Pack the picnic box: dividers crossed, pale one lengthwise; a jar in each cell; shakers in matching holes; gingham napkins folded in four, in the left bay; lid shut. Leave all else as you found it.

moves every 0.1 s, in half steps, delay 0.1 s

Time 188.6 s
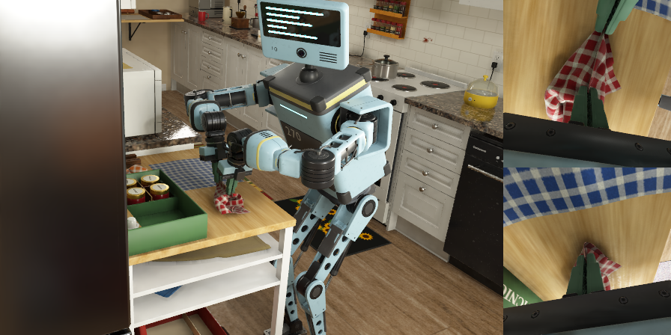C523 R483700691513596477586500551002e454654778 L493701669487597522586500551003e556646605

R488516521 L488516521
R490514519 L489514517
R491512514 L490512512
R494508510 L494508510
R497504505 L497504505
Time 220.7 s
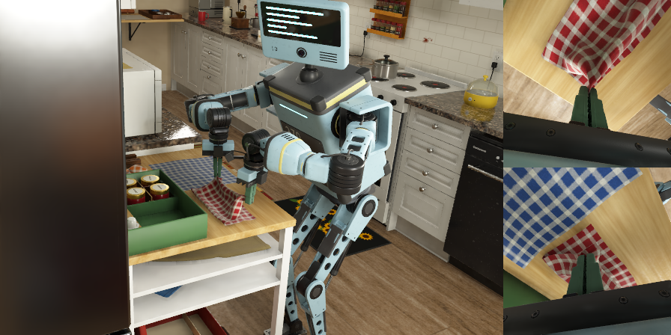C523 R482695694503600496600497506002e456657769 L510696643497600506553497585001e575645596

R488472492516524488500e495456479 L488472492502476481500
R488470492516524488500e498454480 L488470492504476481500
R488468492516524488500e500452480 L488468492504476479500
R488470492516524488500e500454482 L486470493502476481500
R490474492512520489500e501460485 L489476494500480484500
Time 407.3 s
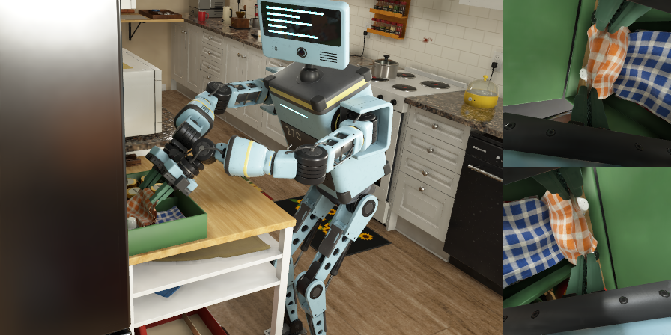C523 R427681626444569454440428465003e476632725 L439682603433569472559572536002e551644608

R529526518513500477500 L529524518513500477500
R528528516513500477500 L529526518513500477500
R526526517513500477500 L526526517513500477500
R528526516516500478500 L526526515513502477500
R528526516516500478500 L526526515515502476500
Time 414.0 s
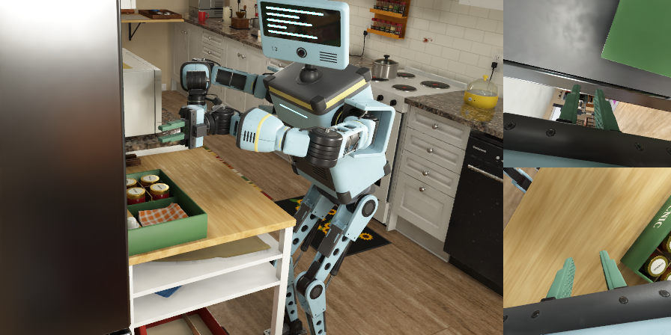C523 R461671716507598479484481403039e455626804 L448621586431500428499600500021e559629604

L500500500
hold
B500500499
B499500490
B497500473
B496500456
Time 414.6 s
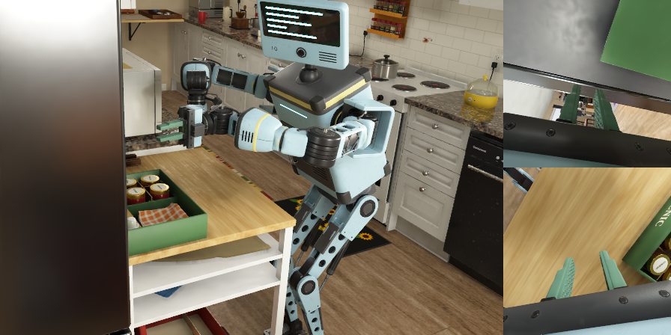C523 R461671719507598479482481404039e456626806 L445621589429500429499600501021e557629604

B495500445
B495499441
B495499445
B496500455
B497500472
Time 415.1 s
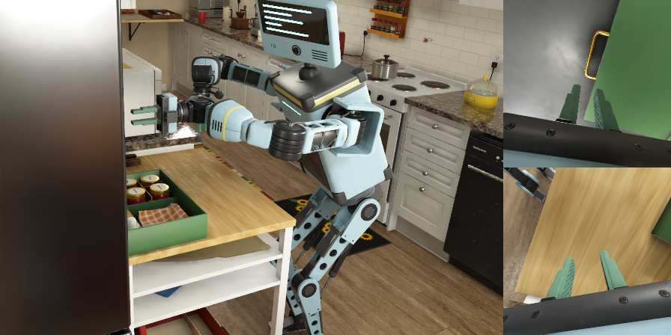C523 R462671745502598478462481409039e474626830 L420621621416500445500600500021e534629612

hold
hold
hold
hold
hold
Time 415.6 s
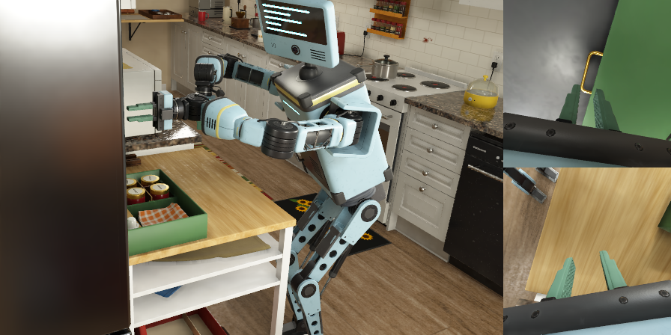C523 R463671749502598478460481411039e480626836 L417621626415500448500600501021e529629615

L498500498
L493500495
L486500491
L479498486
L471498482
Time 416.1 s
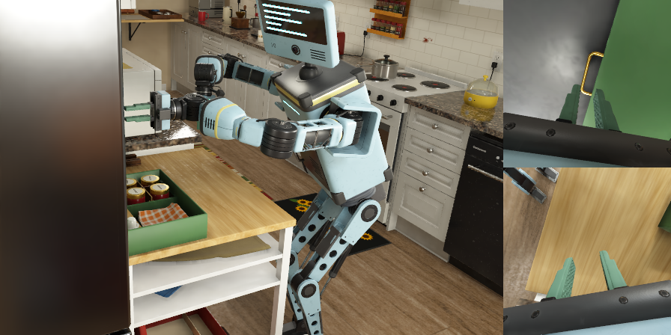C523 R463671749501598478460481411039e480626836 L415621625415500448500600501021e528629616

L467498481500502500500
L465500479
L464500477
L464498477
L466498477
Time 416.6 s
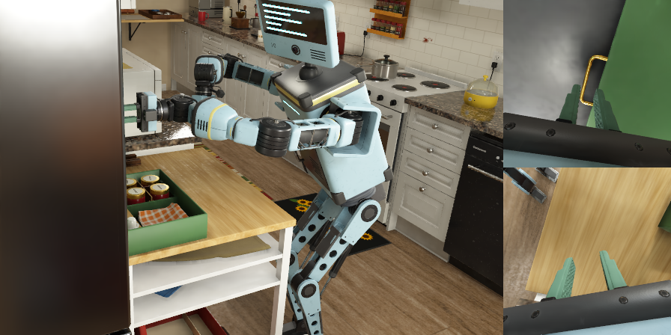C523 R463671749501598478460481411039e480626836 L405621619414500448500600501021e524629620

L471500482
L476500485500502500500
L484498491
L492500493
L498500498
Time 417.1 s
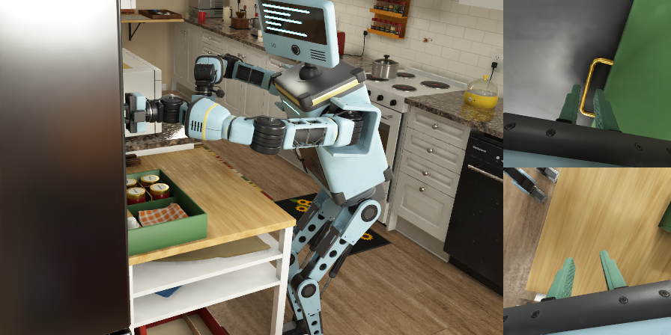C523 R463671749501598478460481411039e480626836 L399621615414500449500600501021e520630625

hold
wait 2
L498500498
hold
L498500498
L495500497
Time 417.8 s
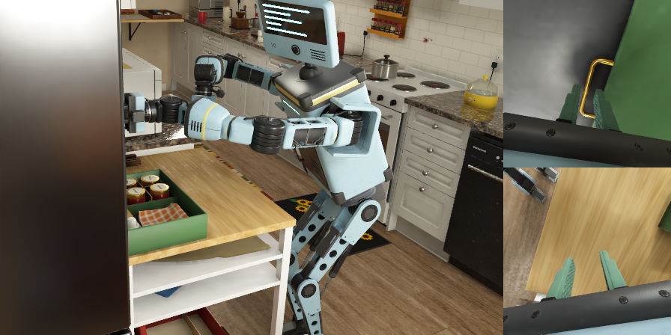C523 R463671749501598478460481411039e480626836 L398621615414500449500600500021e520630625

L493500495
L493500495
L490500494
L490500494
L490500494498500498500
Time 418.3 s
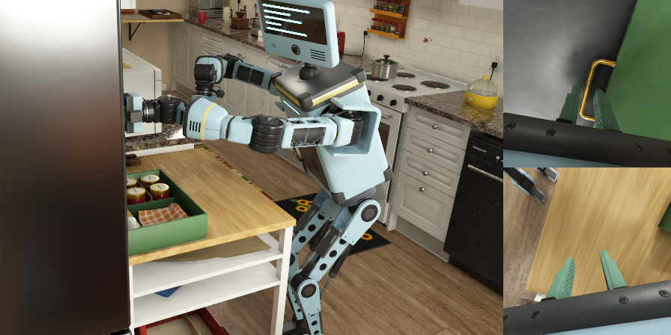C523 R463671749501598478460481411039e480626836 L396621613414500449500600500021e519630627

L490500494
L490500494
L491500496
L491500496
L493500495
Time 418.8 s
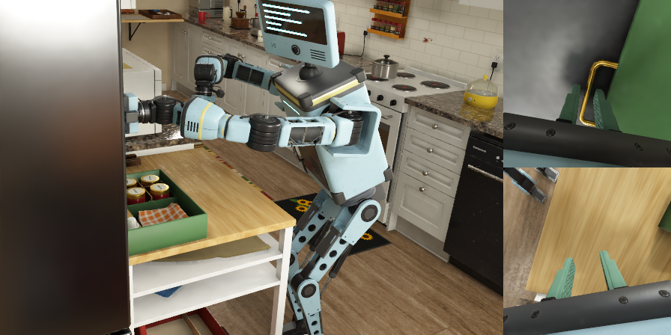C523 R463671749501598478460481411039e480626836 L394621612414500449500600499021e517629630

L495500495
L495500497
hold
L498502500
L500500498
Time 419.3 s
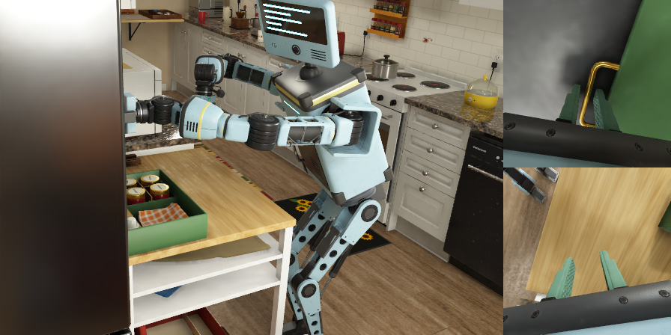C523 R463671749501598478460481411039e480626836 L393621611414500449501600499022e516629631

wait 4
L498500498500500500496
hold
L500500500
hold
hold
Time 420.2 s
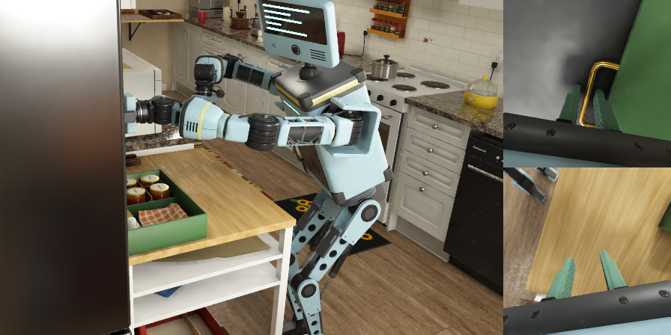C523 R463671749501598478460481411039e480626836 L393621611414500449501600499021e516629631

L500498500500500502496
hold
L498500500500500500496
hold
L500500500500500500497
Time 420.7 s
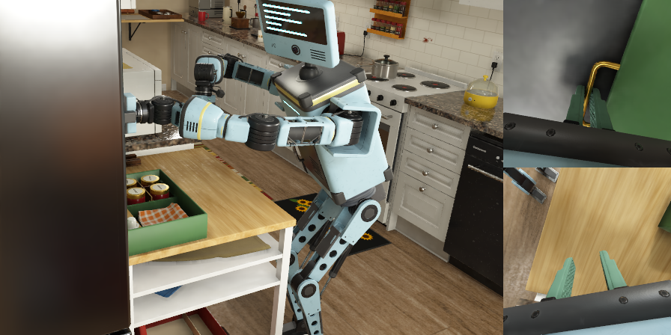C523 R463671749501598478460481411039e480626836 L393620611414500449500600500010e516629631

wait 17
L500496500
hold
hold
L502496502
L505496505
L512496508
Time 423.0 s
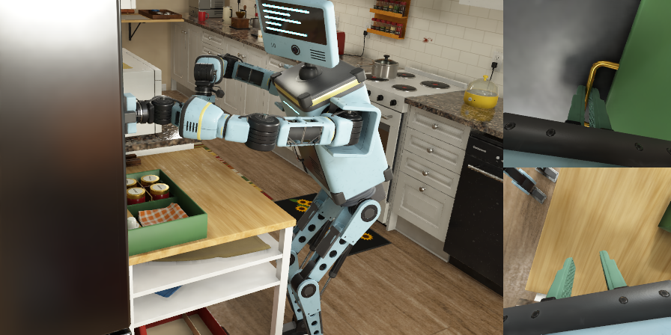C523 R463671749502598478460481411039e480626836 L393621611414500449501600499008e516629631

L517494513500500500500
L524494515502500500500
L528496516502500500500
L529496518
L529496518502500500500
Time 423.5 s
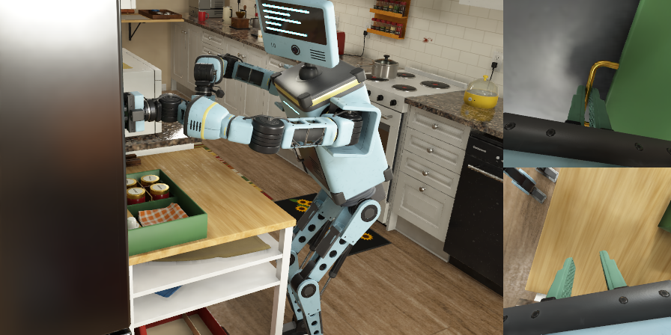C523 R463671749502598478460481411039e480626836 L398620614414502448502600500008e519629626

L531498518
L531498518502502500500
L531500518
L531500518502500500500
L531502518e515494484
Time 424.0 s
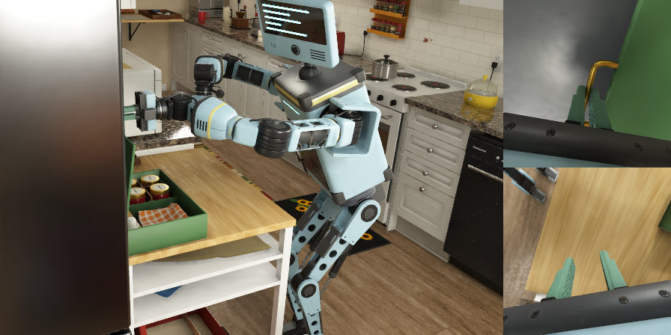C523 R463671749502598478460481411039e480626836 L406621619414503449503600501008e524630620

L530502516
L530504516502502498500
L530504516
L530506516502500498500
L530506516
